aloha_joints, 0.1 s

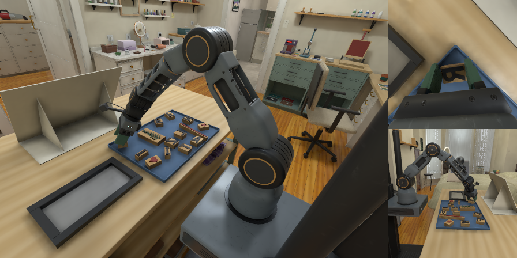R joints 0 36 100 46 35 89, 588 74 892, 29 41 -86, 82 -58 -1, 49. Torso joints 473. Base. Camera 29 413 1351, 45 -71 -55, -81 -58 8
[0.007, 0.628, 1.737, 0.799, 0.618, 1.553, 0.52, 0.473, 0.000, 0.000, 0.000]

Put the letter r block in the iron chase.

[0.001, 0.569, 1.758, 0.792, 0.638, 1.547, 0.41, 0.473, 0.000, 0.000, 0.000]
